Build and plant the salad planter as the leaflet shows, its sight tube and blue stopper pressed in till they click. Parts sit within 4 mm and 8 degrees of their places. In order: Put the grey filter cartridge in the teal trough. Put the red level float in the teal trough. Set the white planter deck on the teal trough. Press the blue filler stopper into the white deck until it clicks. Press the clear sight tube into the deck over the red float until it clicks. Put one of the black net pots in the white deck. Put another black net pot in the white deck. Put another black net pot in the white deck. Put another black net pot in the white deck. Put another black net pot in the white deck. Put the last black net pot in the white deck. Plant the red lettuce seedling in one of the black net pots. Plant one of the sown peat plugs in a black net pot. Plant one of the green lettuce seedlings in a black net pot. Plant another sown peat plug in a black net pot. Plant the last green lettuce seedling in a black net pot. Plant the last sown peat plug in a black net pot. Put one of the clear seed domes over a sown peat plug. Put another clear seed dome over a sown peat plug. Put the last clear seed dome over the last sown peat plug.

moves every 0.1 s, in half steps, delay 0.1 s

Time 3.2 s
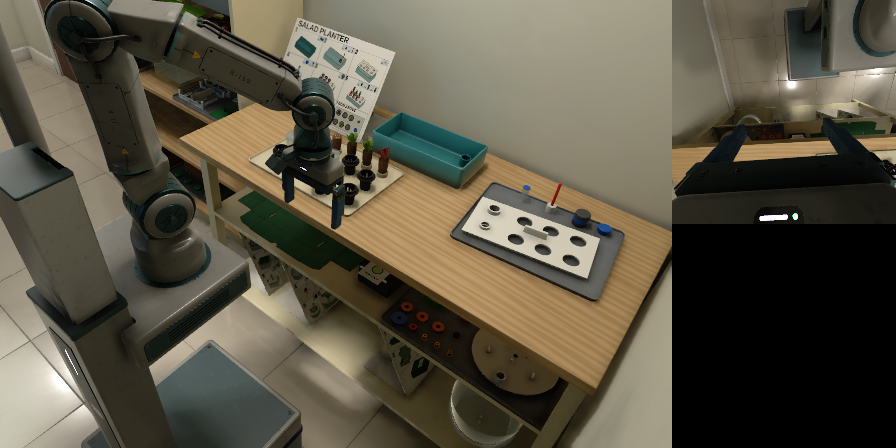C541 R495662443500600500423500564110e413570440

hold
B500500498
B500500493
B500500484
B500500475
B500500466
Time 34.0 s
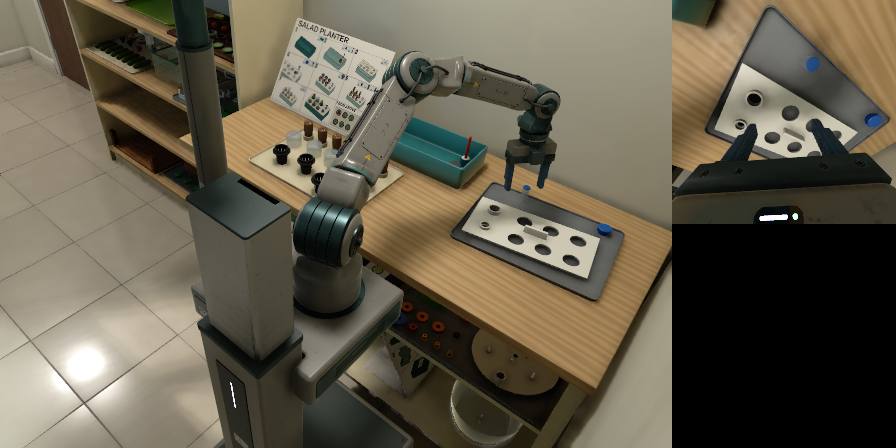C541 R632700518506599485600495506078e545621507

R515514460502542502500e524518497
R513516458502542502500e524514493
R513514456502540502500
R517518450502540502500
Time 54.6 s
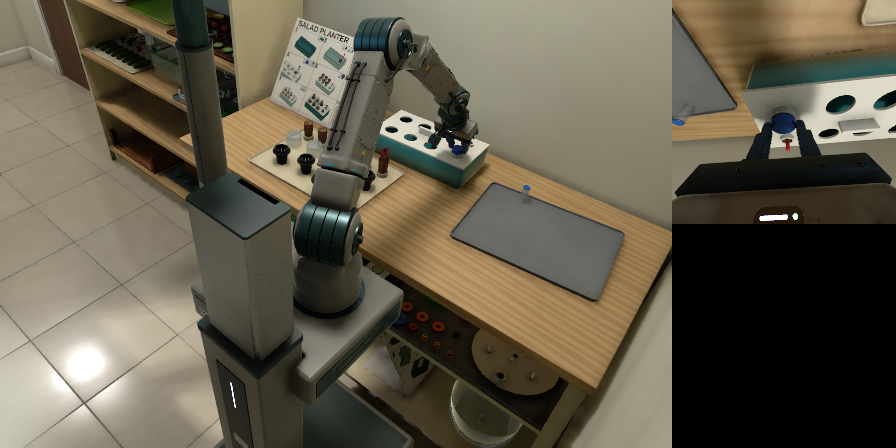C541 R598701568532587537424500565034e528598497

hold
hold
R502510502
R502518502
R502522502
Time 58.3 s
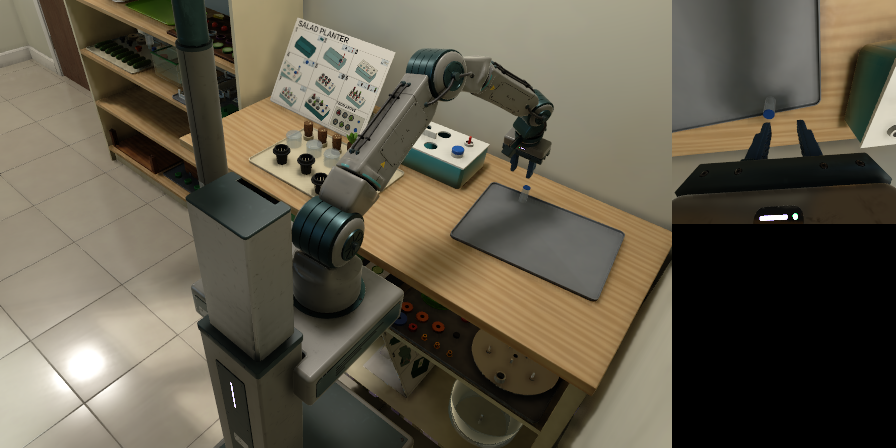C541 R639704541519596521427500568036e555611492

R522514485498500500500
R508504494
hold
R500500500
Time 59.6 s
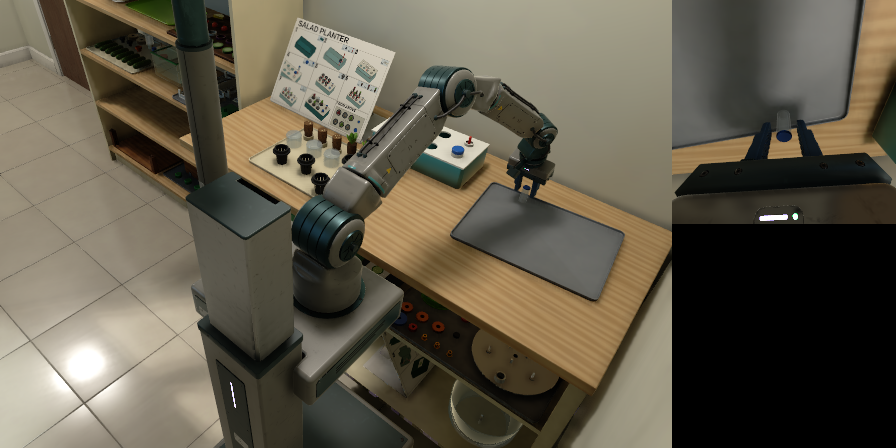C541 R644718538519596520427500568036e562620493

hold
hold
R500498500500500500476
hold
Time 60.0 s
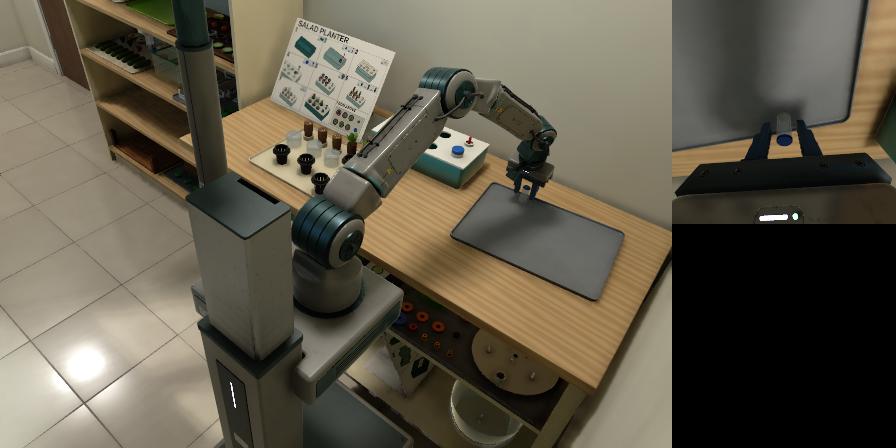C541 R644719538519596520427500568036e562621493

hold
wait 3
R496474504
R490448512
R475430531
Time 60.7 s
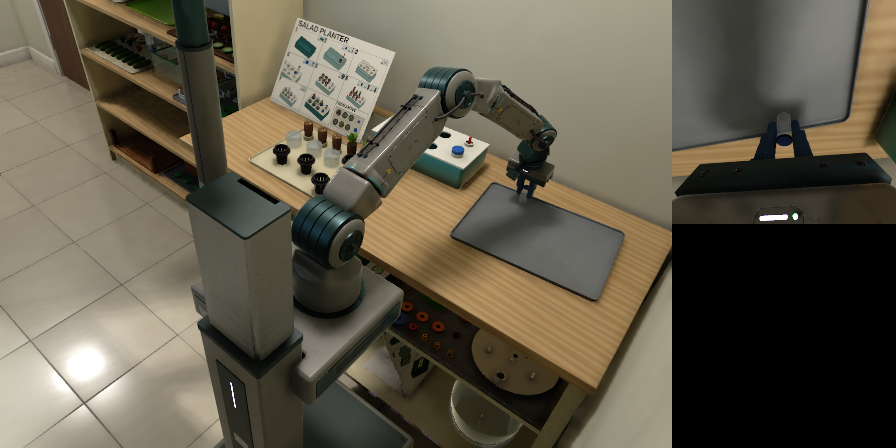C541 R644718539519596520427500568020e562620493

R459432551
R446436566500498500500
R442438572e449482527
R442444574500498500500
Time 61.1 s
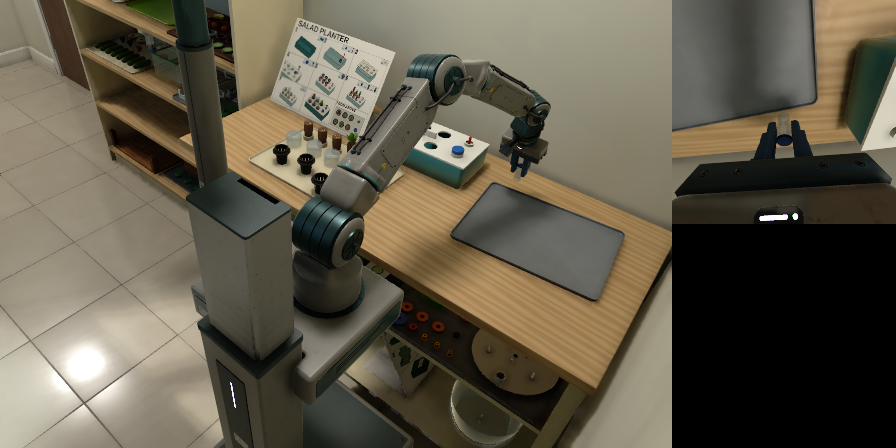C541 R636704548519596520427500568020e554614495

R442450576500498500500
R440458578500496500500
R438462578
R436470580
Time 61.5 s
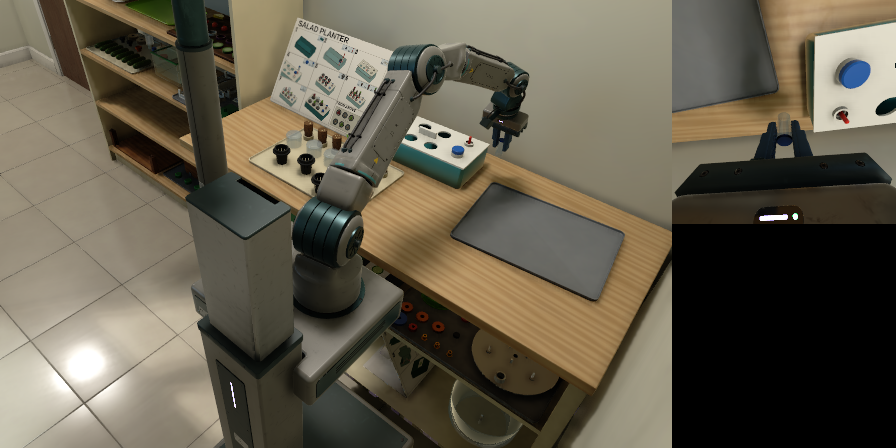C541 R624694563519596521426500567020e545612500

R438476578500498500500
R448486567
R463492549
R479498525
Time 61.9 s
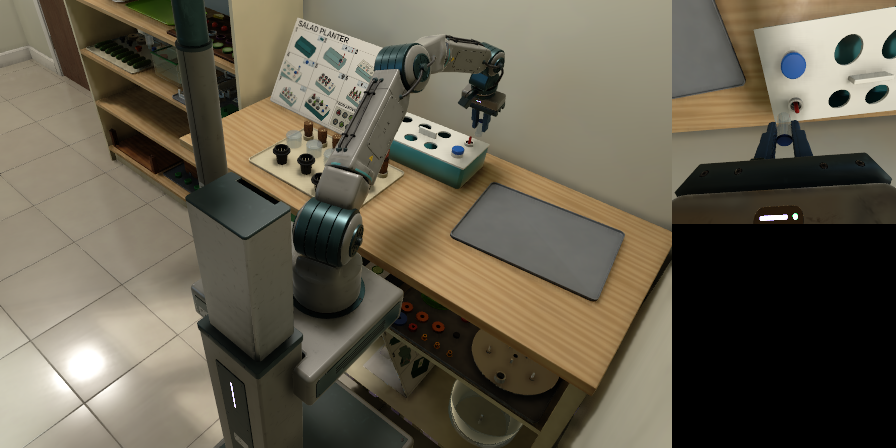C541 R612689578519596521425500566020e539615506

hold
hold
hold
hold
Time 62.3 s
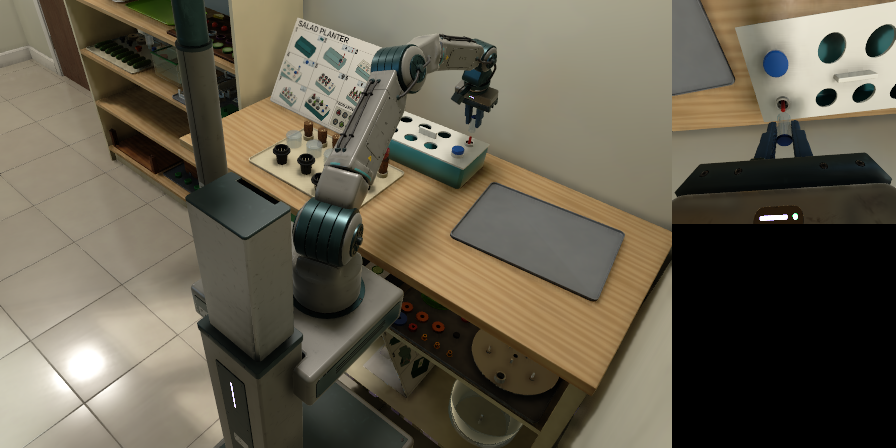C541 R609688581518596521425500566020e538616507

R500516498506500496500
R498532498510500492500
R498538498514500488500
R498532498516500486500
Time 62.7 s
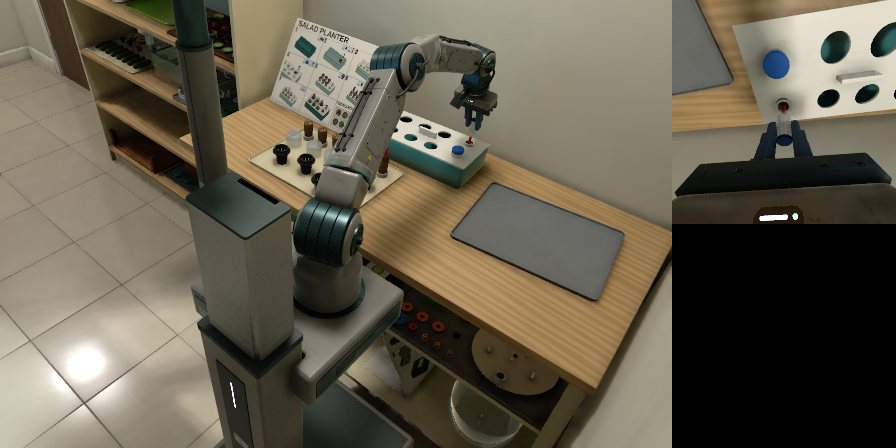C541 R610691581521595524425500566020e537614506

R498526498514500488500
R498520498510500490500
R500514500e492500504
R500510500
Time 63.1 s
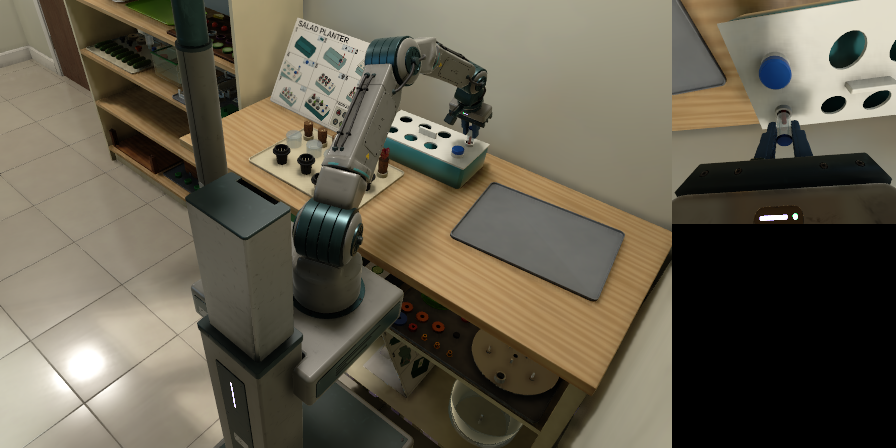C541 R609697581528590533425499566020e534611505

R498506498
R498502496
R496502494
R496502494
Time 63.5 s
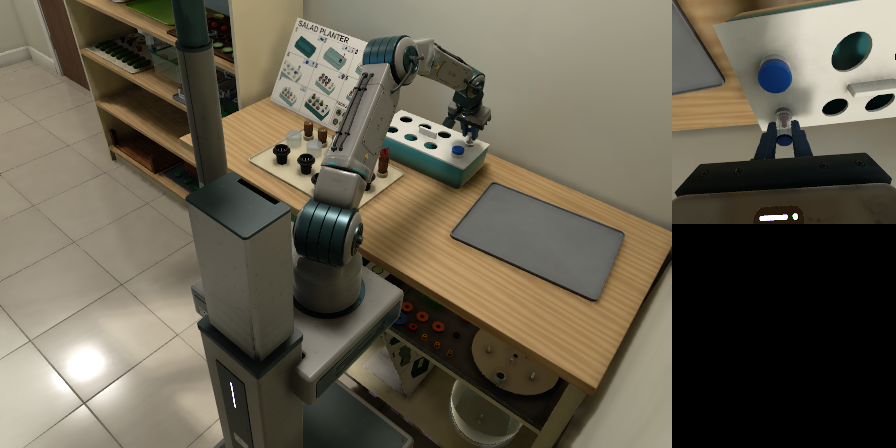C541 R609698581529590534425500566020e533611505

R496502496498500502500
R498504500496500504500
R502504502488500510500
R504506504484498516500
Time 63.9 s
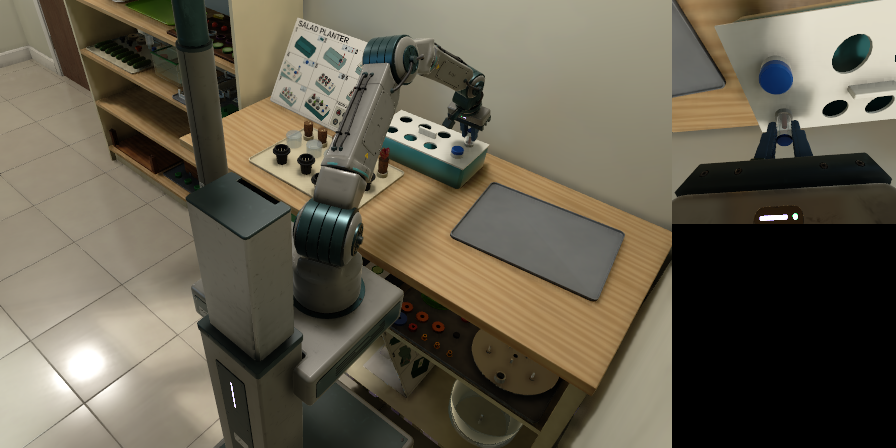C541 R609699580528590533425500566020e533611505

R506506506482500515500
R506502504486500512500
R502500504492500506500
hold
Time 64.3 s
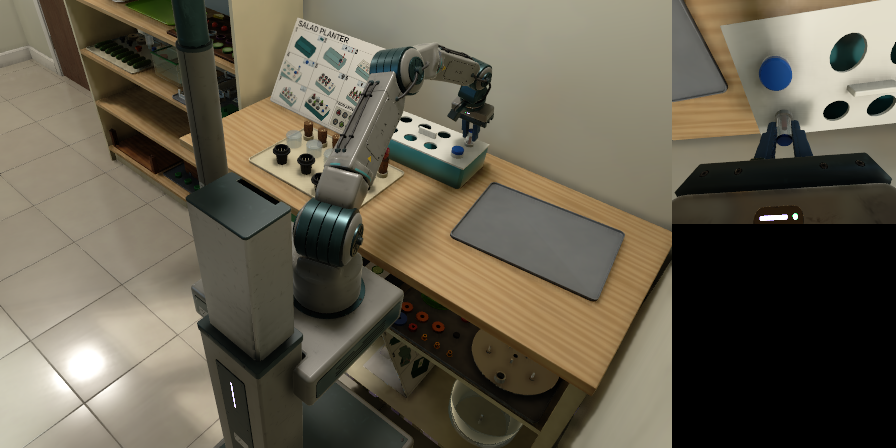C541 R609700581519596522424500566020e538619509

hold
R502510500
R502518500
R502524502
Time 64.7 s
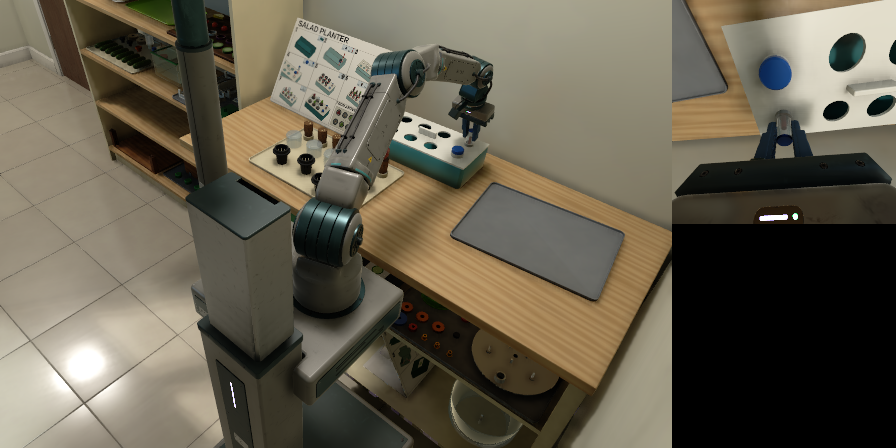C541 R610700581518596521424500565020e539620509

R502528502
hold
hold
R500514500
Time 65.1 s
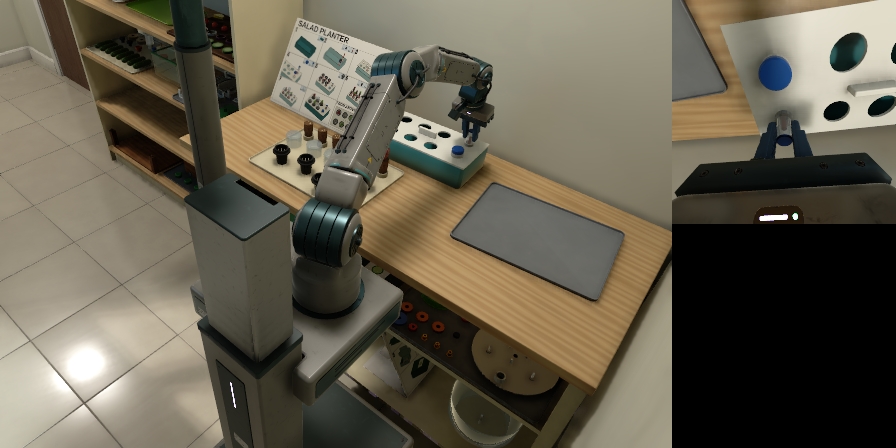C541 R610700581519596522424500565020e539620509

R500502500
R500496498
R500492498
hold
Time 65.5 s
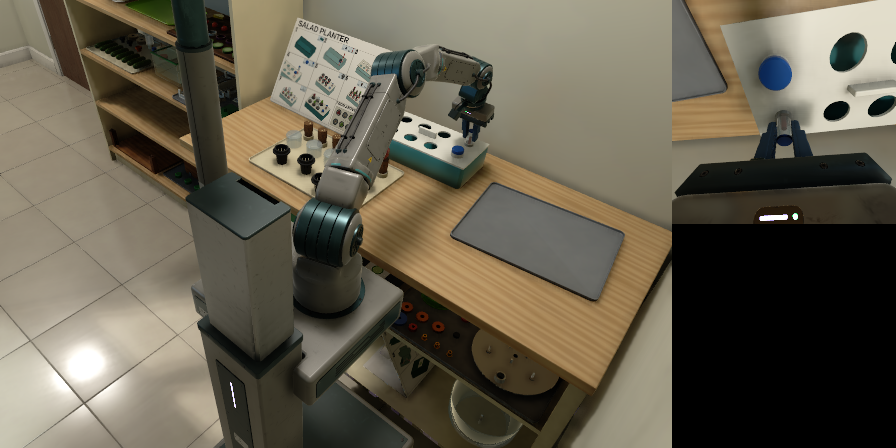C541 R610700581519596522424500565020e539620509

hold
hold
R500496500
hold
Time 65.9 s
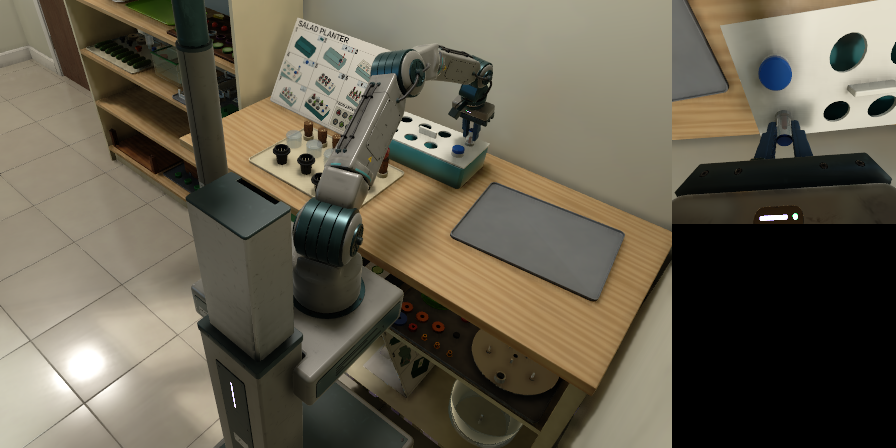C541 R610699581519596521424501565020e538619509

hold
hold
R498502500
R498506500500500502510
R498506500500500502509
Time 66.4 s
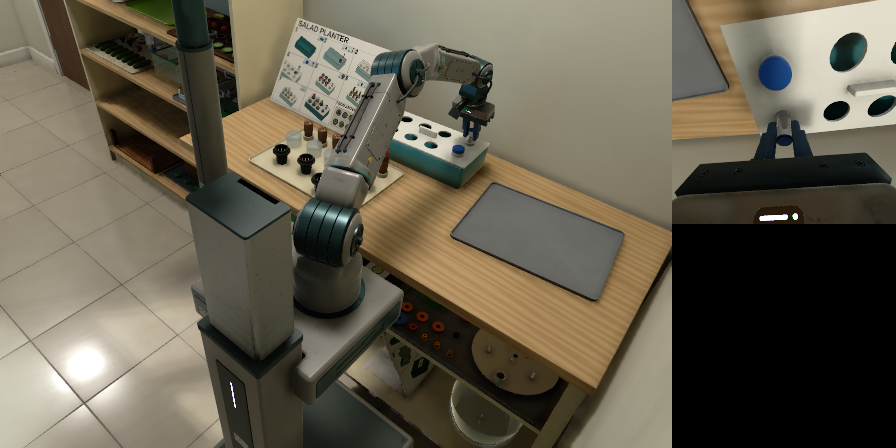C541 R610700581519596521424501565020e538619509

hold
hold
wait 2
R500470500
R496442498
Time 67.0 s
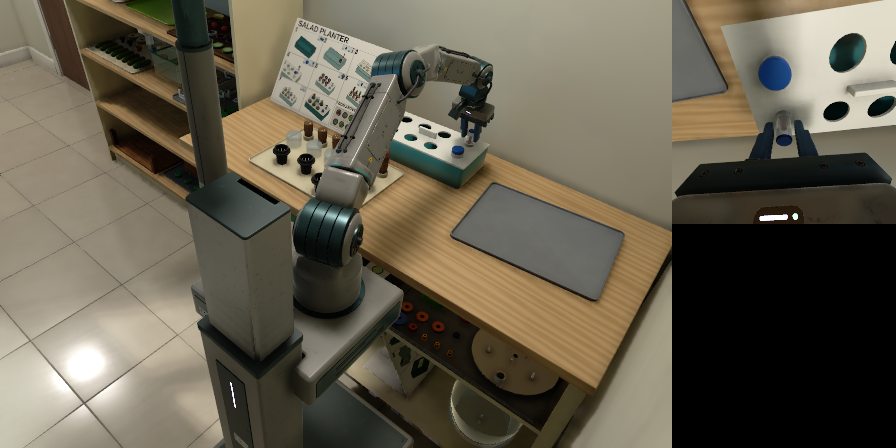C541 R610700581518596521424500565029e539620509

R474432489502500500500
R446452482502500500530
R417474474502500498500
R399490467502498496500e415424470
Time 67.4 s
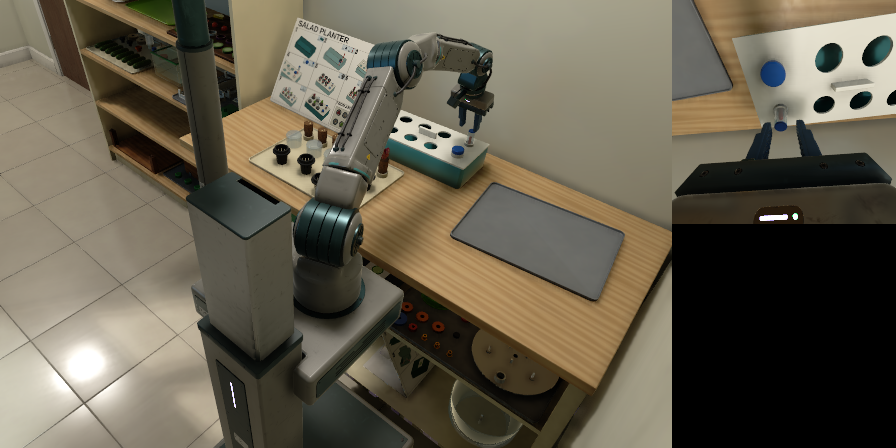C541 R605689580518596522424499565050e534612506

R389500461504498496500e413428463
R387504461504498498500e419436460
R389506461504498498500
R389508463504498496500
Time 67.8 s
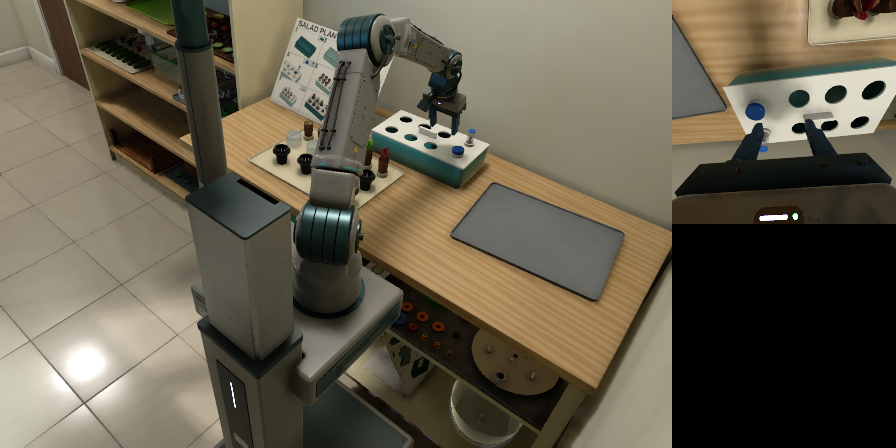C541 R584689573520595525424499565059e518597498

R389510463504498496500
R391512463504498496500
R391514463504498496500
R391516463504498496500
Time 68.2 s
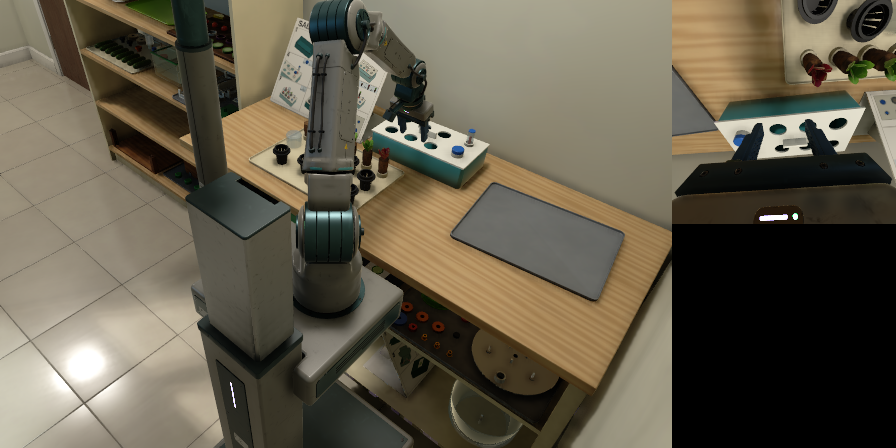C541 R561691565523593529423499563059e504588489

R391518463504498494500
R393522463504498494500
R391524463504498496500
R393524465504498496500
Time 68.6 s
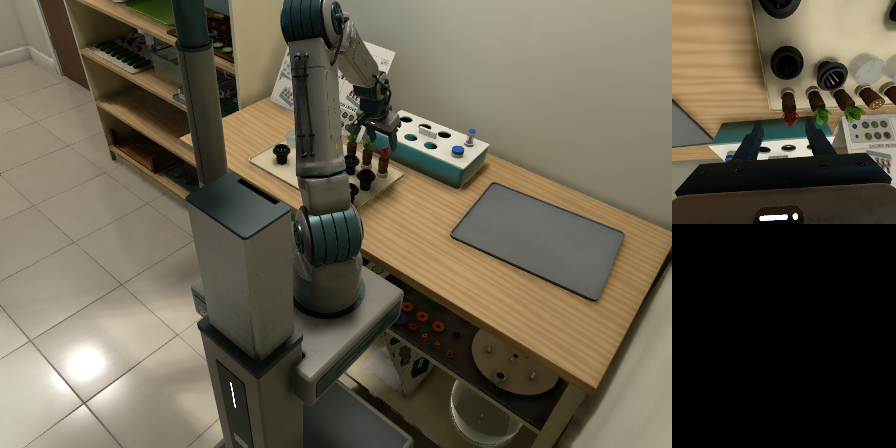C541 R539694558525591532422500562059e491583481

R393526463504500496500
R393530463504498496500
R395532463504498498500
R401532465504498498500
